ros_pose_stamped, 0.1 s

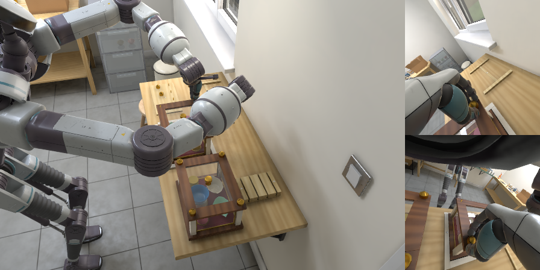R 751 -117 168, 1 0 -100, -82 57 -1, 19, tips 21 37 153, 34 78 154, 9 76 155. L 748 112 169, 0 -1 -100, -15 -99 1, 16, tips 22 -39 154, 34 -76 155, 9 -76 155. Base. Camera 474 -1040 1067, 19 69 -70, 97 -25 1
right_pose: {position: {x: 0.7509, y: -0.1175, z: 0.1683}, orientation: {x: -0.463, y: 0.886, z: -0.003, w: 0.002}}
right_gripper: {position: 0.0189}
right_thumb: {thumb_x: 0.0211, thumb_y: 0.0375, thumb_z: 0.1530}
right_index: {index_x: 0.0335, index_y: 0.0776, index_z: 0.1541}
right_middle: {middle_x: 0.0093, middle_y: 0.0760, middle_z: 0.1547}
left_pose: {position: {x: 0.7480, y: 0.1120, z: 0.1691}, orientation: {x: 0.997, y: -0.073, z: 0.002, w: 0.004}}
left_gripper: {position: 0.0164}
left_thumb: {thumb_x: 0.0217, thumb_y: -0.0391, thumb_z: 0.1541}
left_index: {index_x: 0.0342, index_y: -0.0760, index_z: 0.1551}
left_middle: {middle_x: 0.0091, middle_y: -0.0758, middle_z: 0.1551}
base: {forward: 0.0000, left: 0.0000, turn_left: 0.000}

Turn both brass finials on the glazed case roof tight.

right_pose: {position: {x: 0.7509, y: -0.1175, z: 0.1673}, orientation: {x: -0.448, y: 0.894, z: -0.003, w: 0.002}}
right_gripper: {position: 0.0195}
right_thumb: {thumb_x: 0.0213, thumb_y: 0.0357, thumb_z: 0.1537}
right_index: {index_x: 0.0335, index_y: 0.0750, index_z: 0.1550}
right_middle: {middle_x: 0.0082, middle_y: 0.0763, middle_z: 0.1544}
left_pose: {position: {x: 0.7480, y: 0.1120, z: 0.1691}, orientation: {x: 0.996, y: -0.091, z: 0.001, w: 0.004}}
left_gripper: {position: 0.0006}
left_thumb: {thumb_x: 0.0217, thumb_y: -0.0501, thumb_z: 0.1511}
left_index: {index_x: 0.0332, index_y: -0.0720, index_z: 0.1541}
left_middle: {middle_x: 0.0091, middle_y: -0.0718, middle_z: 0.1531}
base: {forward: 0.0001, left: -0.0001, turn_left: 0.000}
